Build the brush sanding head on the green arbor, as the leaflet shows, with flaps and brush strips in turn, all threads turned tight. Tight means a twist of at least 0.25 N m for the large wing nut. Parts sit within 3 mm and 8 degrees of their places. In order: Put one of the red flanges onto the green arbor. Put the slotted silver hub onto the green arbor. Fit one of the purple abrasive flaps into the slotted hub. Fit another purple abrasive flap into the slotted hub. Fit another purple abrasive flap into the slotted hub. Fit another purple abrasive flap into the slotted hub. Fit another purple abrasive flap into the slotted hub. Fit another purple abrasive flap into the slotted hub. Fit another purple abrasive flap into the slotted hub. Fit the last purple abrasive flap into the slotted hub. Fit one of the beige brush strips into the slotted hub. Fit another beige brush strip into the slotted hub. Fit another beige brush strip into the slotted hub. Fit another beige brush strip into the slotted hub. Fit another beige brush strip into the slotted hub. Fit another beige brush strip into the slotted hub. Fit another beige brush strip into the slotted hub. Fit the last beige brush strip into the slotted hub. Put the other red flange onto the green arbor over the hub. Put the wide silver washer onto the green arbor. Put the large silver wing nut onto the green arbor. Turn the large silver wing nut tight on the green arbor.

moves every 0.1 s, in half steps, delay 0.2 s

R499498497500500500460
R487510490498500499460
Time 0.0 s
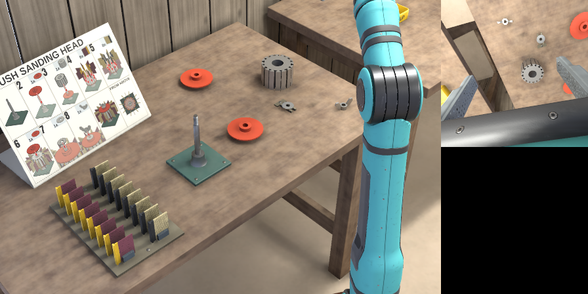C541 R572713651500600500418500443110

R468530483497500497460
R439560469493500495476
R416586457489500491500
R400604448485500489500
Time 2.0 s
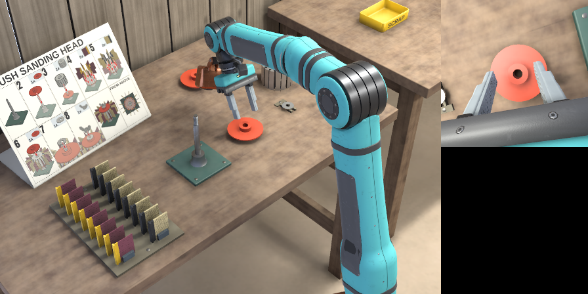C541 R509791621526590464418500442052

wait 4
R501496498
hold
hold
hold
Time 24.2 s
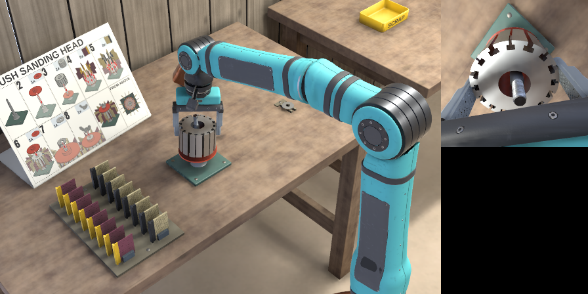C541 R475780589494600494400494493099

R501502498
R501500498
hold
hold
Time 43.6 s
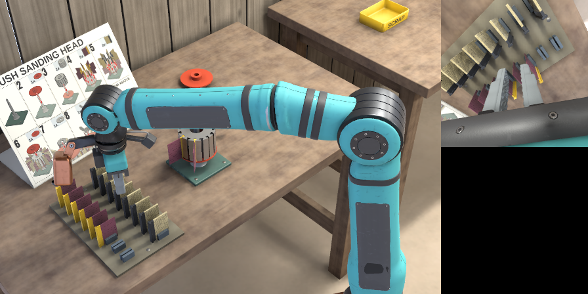C541 R429772527501600501534501406018

R492540488
hold
hold
hold
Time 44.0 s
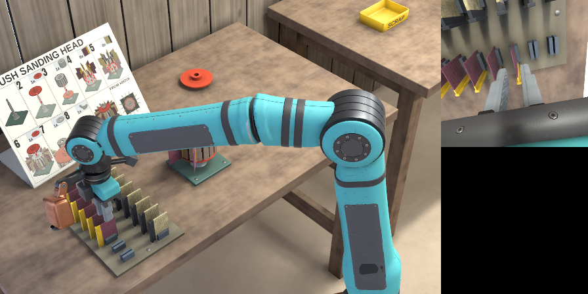C541 R422785520500600500565500424018

R503524499
R503548499
R503558499
R503544499
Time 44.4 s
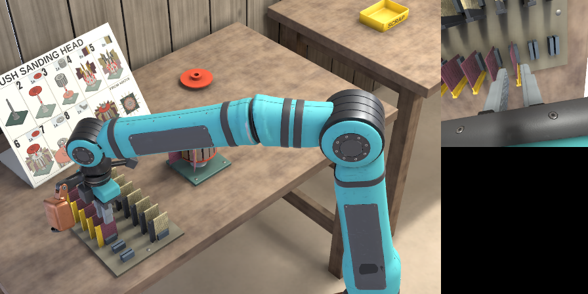C541 R421786520500600500565500424018

R503522499
R503508499500500500482
hold
hold
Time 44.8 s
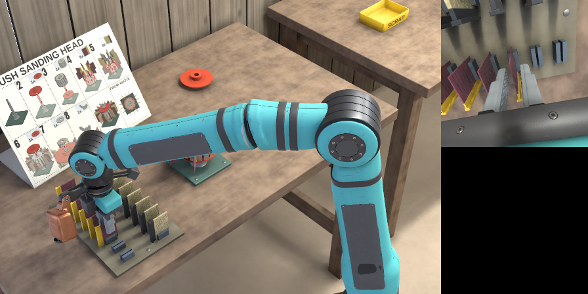C541 R421794520500600500565500424018

hold
R503492499
R503466499
R506432502500504500500
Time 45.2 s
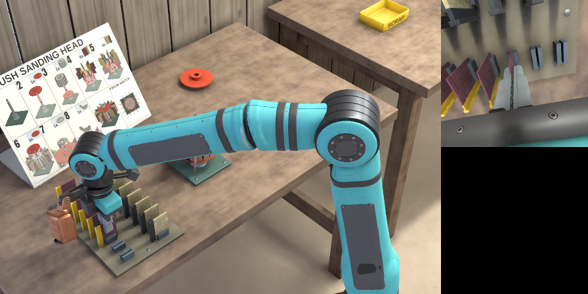C541 R421795520500600500565500424001

R521392517501524498500
R542370535500546494500
R571370559499568491500
R593388579496578490500
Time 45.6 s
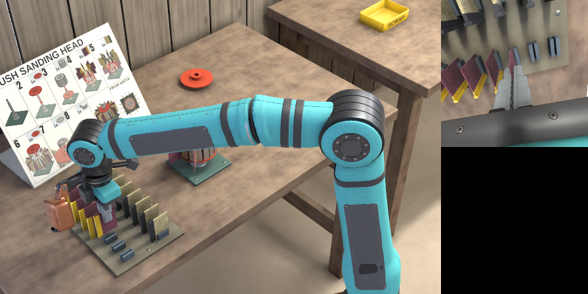C541 R423784521501600500560500420001

R612412596496584490500
R622432604494586489500
R627450608494586489500
R628462611494584489500
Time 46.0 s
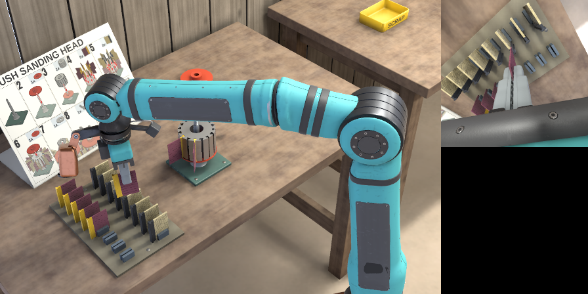C541 R438766534505600496519495402001

R629472611493584491500
R629480613491584490500
R629486613490584492500
R627494612490580494500
